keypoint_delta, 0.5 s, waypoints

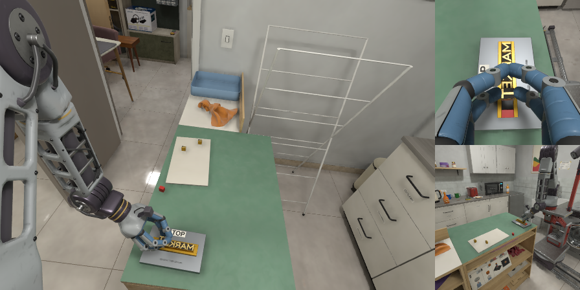R -101 652 270, 70 71 -12, -13 -4 -99, 0, tips 18 -3 146, 18 7 146, -18 15 146, -18 -15 146. Base. Camera 730, 7 68 73, 100 -10 0

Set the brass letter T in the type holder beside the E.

R501513510499501486499497486t500513493i500481490m500480492r500519492 B500501500
